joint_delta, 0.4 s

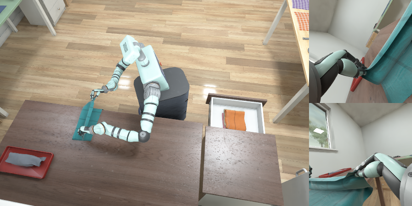R joints 48 23 -48 114 -25 -59 138, 566 53 875, 60 76 -26, 75 -40 53, 0, tips 12 36 105, 21 40 105, 3 40 106. L joints 49 76 -29 101 52 -33 32, 678 330 880, 58 1 -81, -75 41 -53, 0, tips 12 -33 105, 19 -38 104, 5 -41 106. Torso joints 122. Base. Camera 269 1080 2284, -10 -52 -85, -97 26 -4

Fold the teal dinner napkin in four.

R535514529500579487486500t502518494i496490496m501493496 L601482450449579453458500t503482493i497509496m500507496
